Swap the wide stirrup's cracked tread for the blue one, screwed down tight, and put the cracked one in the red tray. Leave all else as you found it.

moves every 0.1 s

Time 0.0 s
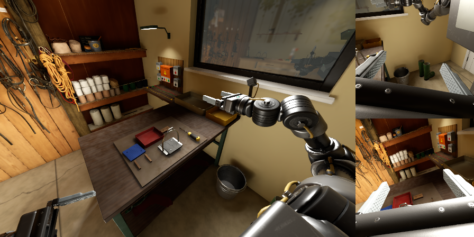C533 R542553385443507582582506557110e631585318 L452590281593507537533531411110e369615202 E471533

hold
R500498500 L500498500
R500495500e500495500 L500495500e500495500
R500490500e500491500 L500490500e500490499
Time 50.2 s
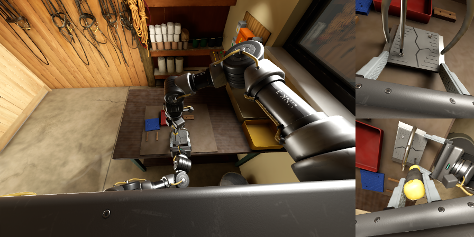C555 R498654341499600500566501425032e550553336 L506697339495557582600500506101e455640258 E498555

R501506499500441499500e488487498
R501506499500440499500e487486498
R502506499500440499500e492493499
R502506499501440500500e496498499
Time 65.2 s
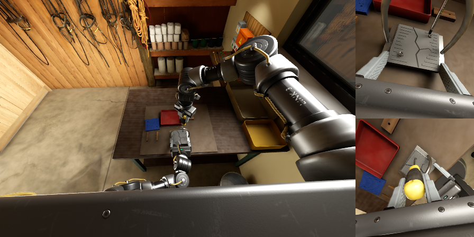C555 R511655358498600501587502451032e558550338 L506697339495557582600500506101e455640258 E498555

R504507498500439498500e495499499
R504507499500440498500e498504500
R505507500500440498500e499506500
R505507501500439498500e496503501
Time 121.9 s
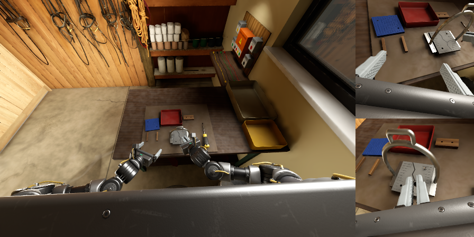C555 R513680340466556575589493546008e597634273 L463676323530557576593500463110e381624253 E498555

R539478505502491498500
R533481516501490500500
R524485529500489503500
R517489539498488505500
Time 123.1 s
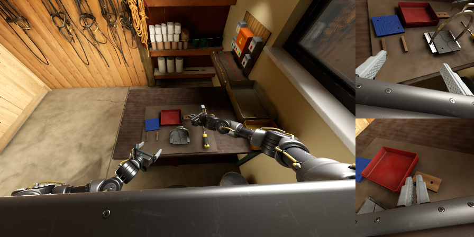C555 R522683386449556565580502561008e602615301 L463676323530557576593500463110e382624252 E498555

R483526527501508497500
R487520521501506498500
R492514512
R496508506
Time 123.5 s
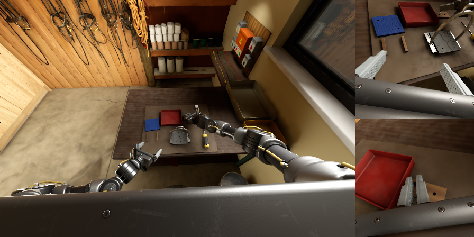C555 R517691394455557569584500555008e585619305 L463677323530557576593500463110e382624252 E498555

hold
hold
hold
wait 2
R499500500
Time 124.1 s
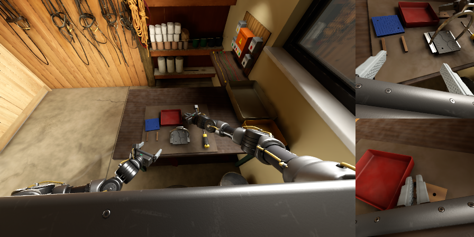C555 R517691394455557569584500555008e583619305 L463676323530557576593500463110e382624252 E498555

hold
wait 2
R501501499
R502502499
R503503499
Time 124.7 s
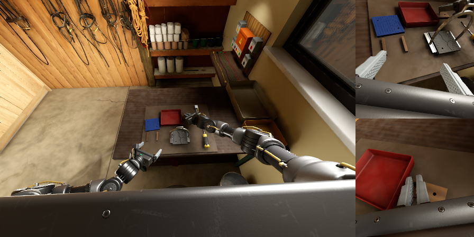C555 R517692394455557569584500555008e583619305 L463676323530557576593500463110e382624253 E498555

R502503499
R501504499500501500500
R500504500
hold
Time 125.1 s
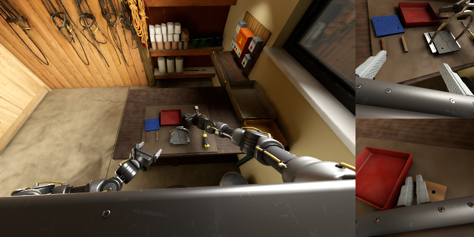C555 R518693394456557569584500554008e582620304 L463676323530557576593500463110e381624253 E498555

R500501500
R500501500
hold
hold
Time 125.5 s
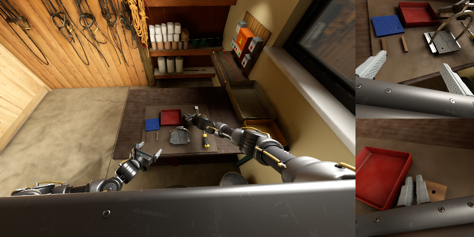C555 R518694394456557569584500554008e582620304 L463676323530557576593500463110e381624252 E498555

hold
R500501500
R501502500
R500504500
R500504500
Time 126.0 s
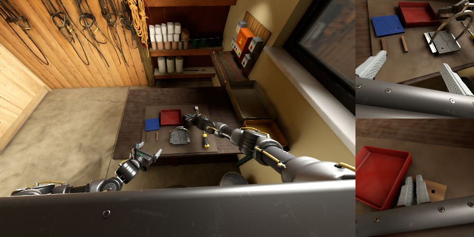C555 R518695394456557569584500554008e581620304 L463676323530557576593500463110e382624253 E498555

R500504499
hold
R500502500
hold
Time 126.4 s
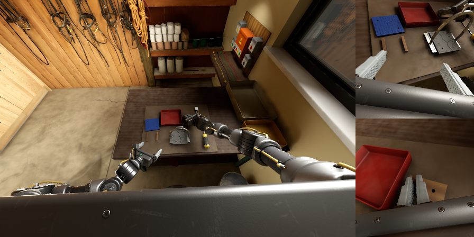C555 R518696394456557570584500554008e580620304 L463676323530557576593500463110e381624253 E498555

hold
hold
R500502500499500500513
hold
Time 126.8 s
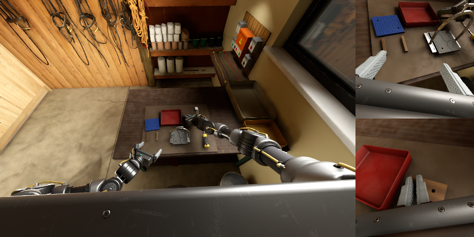C555 R518696394456557569584500554008e580620304 L463676323530557576593500463110e382624253 E498555

hold
hold
hold
hold
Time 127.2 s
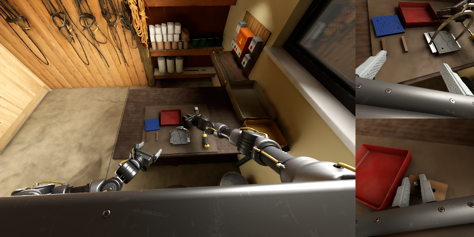C555 R518696394456557569584500554021e580620304 L463676323530557576593500463110e382624252 E498555

R501498499
R502497497
R506495493500499501500
R512491487501498502500
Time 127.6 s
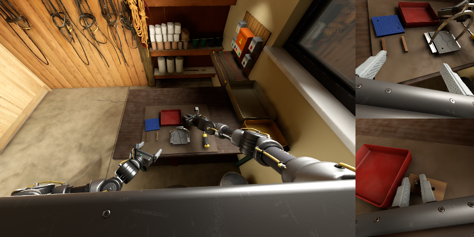C555 R519695392455557569584500554021e583620303 L463676323530557576593500463110e382624252 E498555

R521488480502497504500
R528487474502495506500
R533487469502494507500
R534487467502494508500
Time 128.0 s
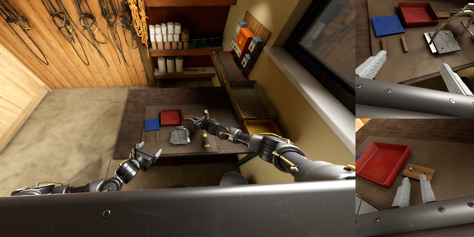C555 R530689382447552567580505560021e603619296 L463676323530557576593500463110e381624253 E498555

R529488465503496507500
R522488463503500506500
R510490460502504504500
R499491457502509501500
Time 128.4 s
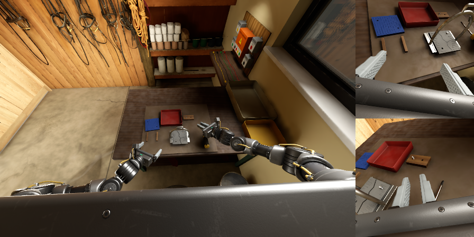C555 R540685366443545569579510560021e618618283 L463676323530557576593500463110e381624252 E498555

R491493455502512499500
R486494456502514498500
R481497462502516498500
R476501470502517498500e463531473
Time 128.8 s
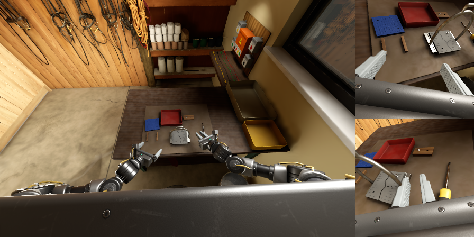C555 R535682348459544580590506543021e616626269 L463676323530557576593500463110e381624253 E498555

R471507479501517497500
R465511489500518497500
R464513496499517497500
R466513499499515497500
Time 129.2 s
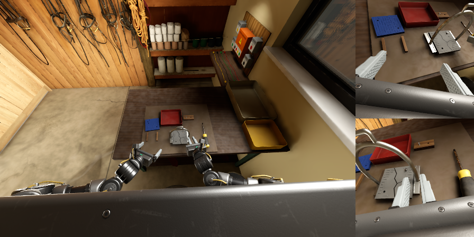C555 R521686342481545587598502520021e591639261 L463677323530557576593500463110e382624253 E498555

R473510499500512498500
R482506499500508498500
R491503500500505499500
R497501500
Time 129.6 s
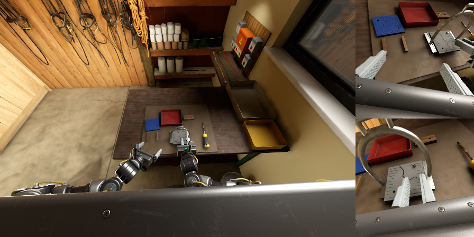C555 R513689341494545589600500506021e573642258 L463677323530557576593500463110e382624253 E498555

hold
hold
hold
R500501506
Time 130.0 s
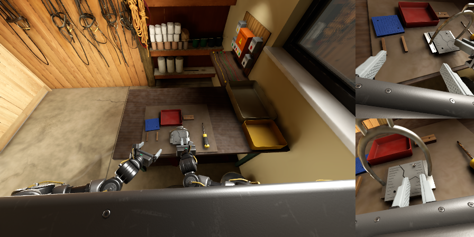C555 R513689341495545589600500506021e572643258 L463677323530557576593500463110e382624253 E498555

R499503513
R499505520
R499506524
R498506526
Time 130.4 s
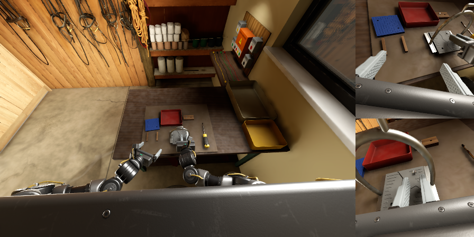C555 R512691351495545589600500506021e570642263 L463677323530557576593500463110e382624252 E498555

R498506524
R499505518
R500503513
R500502508
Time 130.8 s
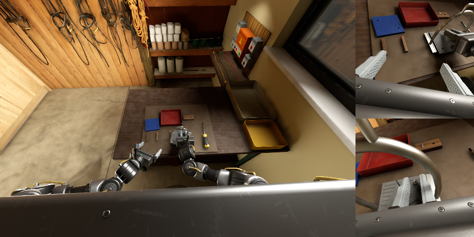C555 R512693358495545589600500506021e567640268 L463677323530557576593500463110e382624253 E498555

R499501504
R499501502
hold
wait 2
R501500499500500500479
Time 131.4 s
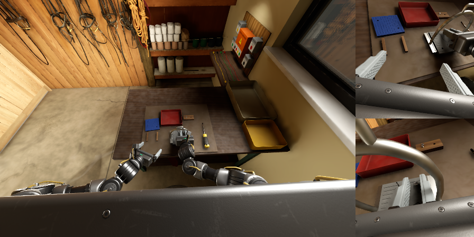C555 R512693359495545589600500506021e567640269 L463677323530557576593500463110e382624253 E498555

hold
hold
hold
hold
hold
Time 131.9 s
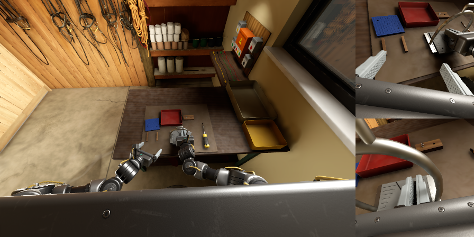C555 R512693359495545589600500506008e567640269 L463677323530557576593500463110e382624253 E498555

hold
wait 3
R500499500
R500497500
R500495500
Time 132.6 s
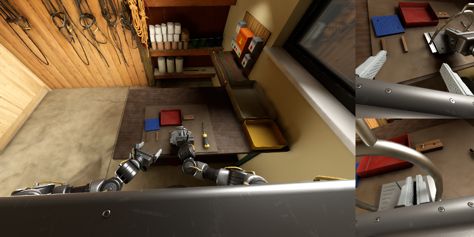C555 R512693359495545589600500506008e567640269 L463677323530557576593500463110e382624253 E498555

R500492500
R500490500
R500491500
R500494500
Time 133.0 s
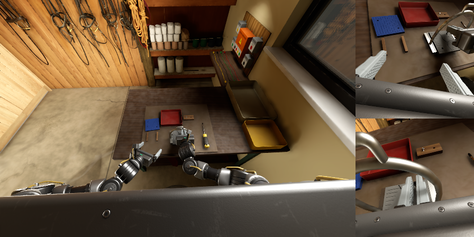C555 R512689359495545589600500506008e568640269 L463677323530557576593500463110e382624253 E498555

hold
hold
hold
R500499496
R501499491
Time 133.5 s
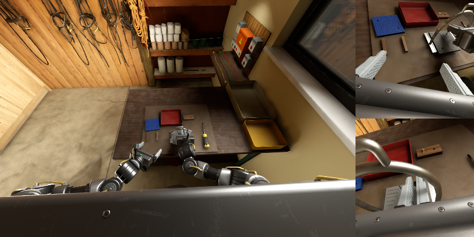C555 R512689358495545589600500506008e569640269 L463677323530557576593500463110e382624252 E498555

R502498483
R502497476
R502496471500499500500
R504495470501498500500 L501500500
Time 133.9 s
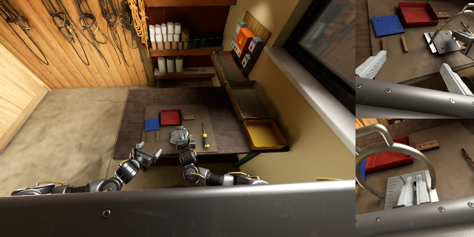C555 R512687349494546589600500507008e572642263 L463677323530557576593500463110e382624253 E498555

R508494476502495500500 L505502501499498500500
R512492484502491500500 L511505502498496501500
R517491493502487501500 L523510504495493502500
R520490499503484501500 L533515506493490502500e549526508
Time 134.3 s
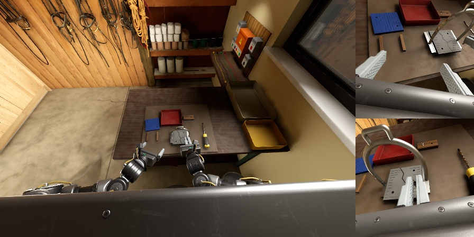C555 R518684341483543588598500519008e587640260 L469679324525560576595500468110e390629253 E498555

R521489503504482501500 L542518507490488502500
R521489503504482502500 L548519507489487502500
R521489504503482502500 L550517506488486502500e576516523
R520489505503483502500 L549513505488486502500e571504536
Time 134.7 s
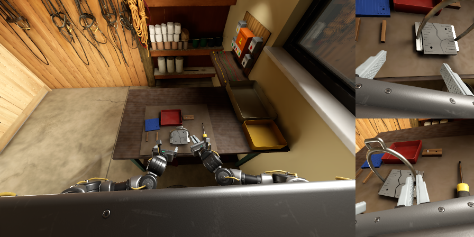C555 R526679342460538583590500544008e610631266 L488687327510572568599499487110e419639260 E498555

R518492512502486502500 L545508506489487501500e562496537
R515497522501489502500 L540506505491489501500e552493529
R511502535 L528504503493492501500e536493518
R507505543 L516502501496495501500e521495509
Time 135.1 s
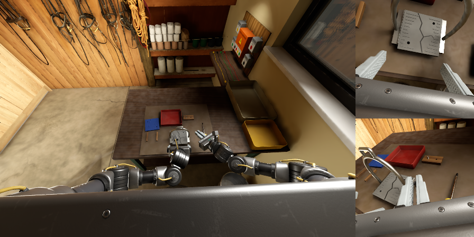C555 R533678351446535576582501557008e619622274 L504690329498581559600500504110e441637272 E498555

R504507548499501500500 L506500500498498500500e509498503
R503508551499502500500
R501510551498504499500
R497512549497506498500
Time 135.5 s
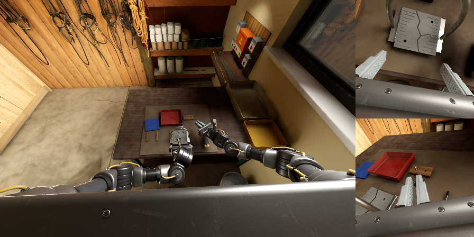C555 R534682373448536577583502555008e611622285 L507690329497582557600500506110e444636273 E498555

R491514545496508497500
R486515540495509496500
R485515531496509495500
R487513523497507496500
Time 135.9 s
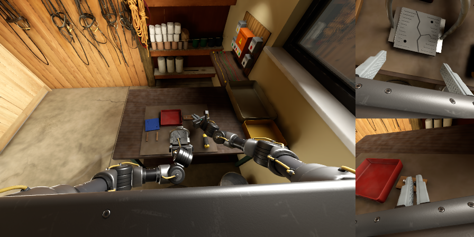C555 R529688390459543581589501545008e593624295 L507690329497582557600500506110e443636273 E498555

R492510514498504498500
R497505506
R499503501
hold
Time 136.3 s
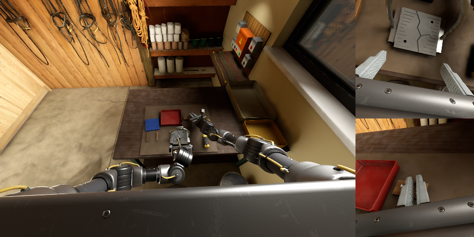C555 R527691394463545581591500542008e586624297 L506690329497582558600500506110e443636273 E498555

L500500500
hold
hold
hold
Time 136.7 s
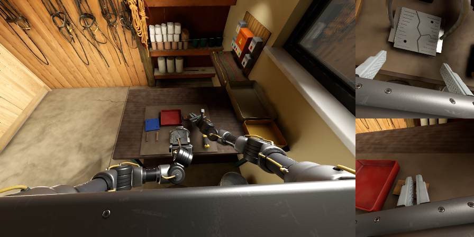C555 R527691394463545581591500542008e586624297 L507690329497582558600500506110e443636273 E498555

R501501499 L500503505
R500503499 L499507510
R500505500 L498511515
R499505500 L498513518
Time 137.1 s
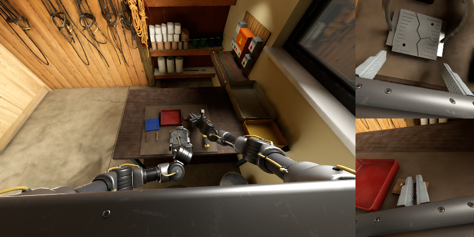C555 R527692394463545581591500542008e585624297 L506693333497582557600500506110e444637271 E498555

R500504499 L498511517
R500503499 L499508512
L500505508
L500503504
